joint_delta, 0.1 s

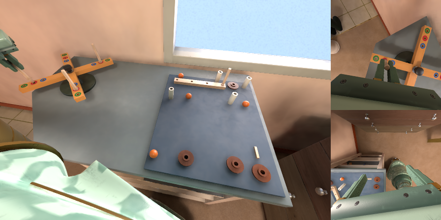R joints 153 73 -113 116 -117 137 -130, 389 -362 257, 0 0 -100, -84 -54 0, 110. L joints 97 118 -76 96 -130 101 15, 260 724 154, 16 30 -94, 93 -38 4, 10. Torso joints 247. Base. Head 30 52. Camera 170 38 434, 53 31 -79, 50 -87 0

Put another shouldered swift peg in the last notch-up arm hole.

L503502493502501495504490 B500500500
